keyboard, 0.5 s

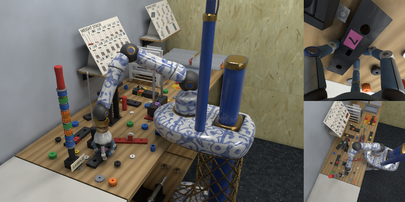R -243 936 1198, -1 100 1, 90 1 -44, 49, tips 0 -45 147, 15 20 143, -20 19 144. Base. Camera 955, 0 46 89, 100 0 0

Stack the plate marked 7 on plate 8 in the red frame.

> d1 r11 w1 e1 x15 index 2 -2 0
